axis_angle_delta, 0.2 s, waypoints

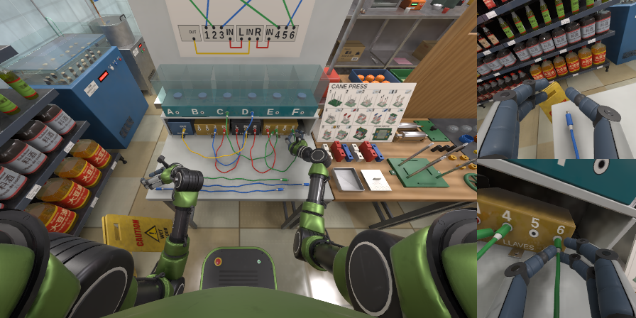R 709 -299 873, 97 -7 -22, 2 -93 37, 4, tips 0 -8 146, 12 19 147, -12 7 145. L 412 364 927, 0 94 -34, 91 -14 -38, 26, tips 0 22 146, 12 -21 147, -12 -21 147. Base. Head 0 55. Camera 104 0 1503, 57 0 -82, 0 -100 0

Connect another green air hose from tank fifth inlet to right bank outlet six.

right position: 1.4 0.0 0.0; rotation: -0.97 0.02 -0.24 2.1; gripper: 0.0; thumb: 0.0 0.7 -0.3; index: 0.0 0.0 0.0; middle: 0.0 -1.9 -1.2
left position: 0.0 0.0 0.0; gripper: 2.6; thumb: 0.0 0.0 0.0; index: 0.0 0.0 -0.1; middle: 0.0 -0.1 -0.1
base: 0.0 0.0 0.0
